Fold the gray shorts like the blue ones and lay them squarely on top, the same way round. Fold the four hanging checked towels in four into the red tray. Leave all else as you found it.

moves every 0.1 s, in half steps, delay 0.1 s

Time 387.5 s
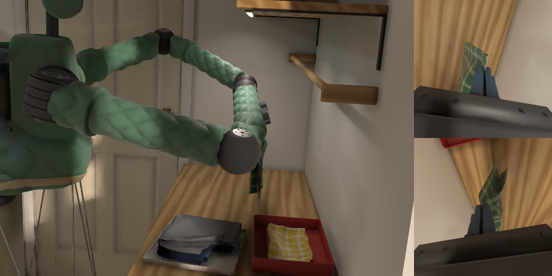C514 R550617690536591523407535509002e514587554 L555619739536592514593465491002e444532811

hold
hold
hold
hold
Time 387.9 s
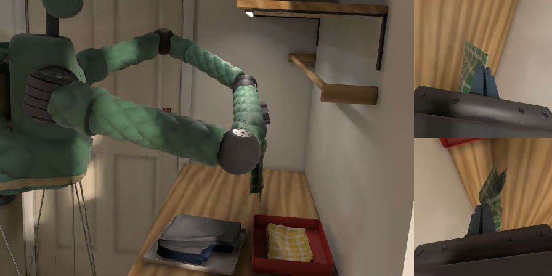C514 R550617690536591523407535509002e514587554 L555619739536592514593465491002e444532811

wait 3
R502508498 L502506498
R508520497500500498500 L508518497500500498500
R512532497500500496500e498516504 L514532497500500496500
R514540495499500494500e496520500 L514542497499500494500
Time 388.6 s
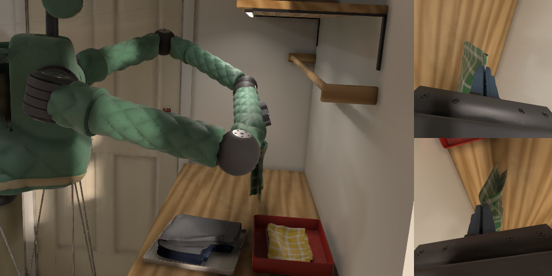C514 R551619690536590522407535509002e513588554 L556621739536592514593465491002e444533811

R512546495499500492500e496522504 L512544495499500492500
R506548495499500492500 L506546495499500492500
R498542498499500494500 L500542496499500492500
R492538499499500494500 L492538499499500494500
